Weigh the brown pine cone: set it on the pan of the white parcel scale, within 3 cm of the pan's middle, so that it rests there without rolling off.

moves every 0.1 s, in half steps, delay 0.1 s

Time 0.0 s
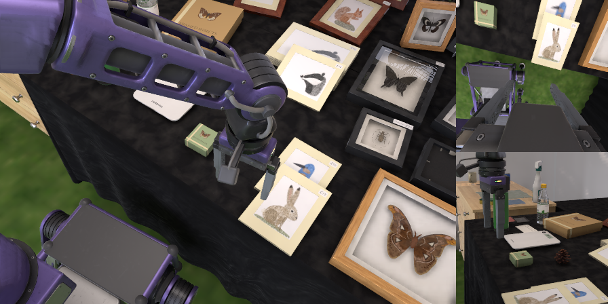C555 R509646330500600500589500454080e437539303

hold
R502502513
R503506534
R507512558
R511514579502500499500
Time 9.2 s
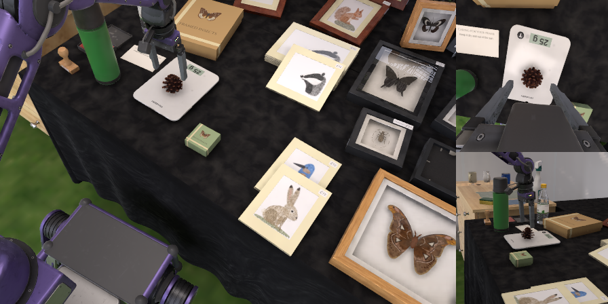C555 R462674436503600507589500454080e430570358

R499452498
R500474500
R500492500
hold
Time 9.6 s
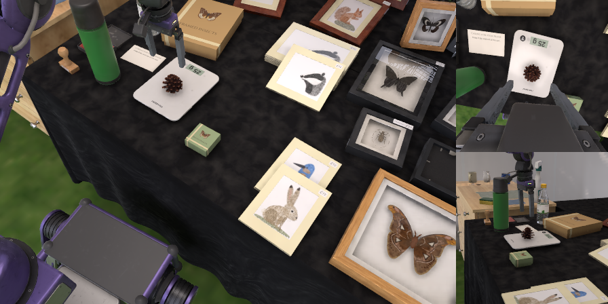C555 R462665436503600507589500454080e430567356

hold
hold
hold
hold
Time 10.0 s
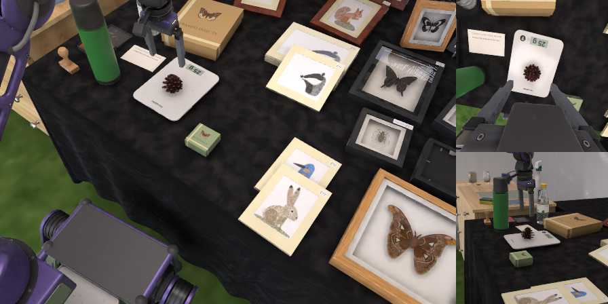C555 R462665436503600507589500454080e430567356

hold
hold
hold
hold
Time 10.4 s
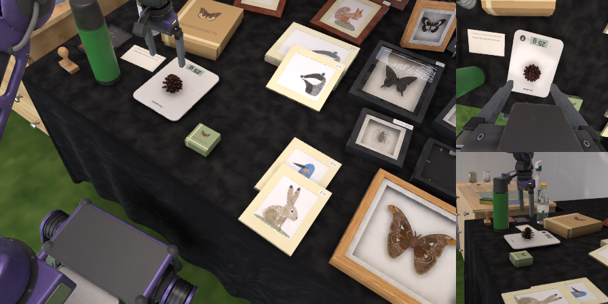C555 R462665436503600507589500454080e430567356

done
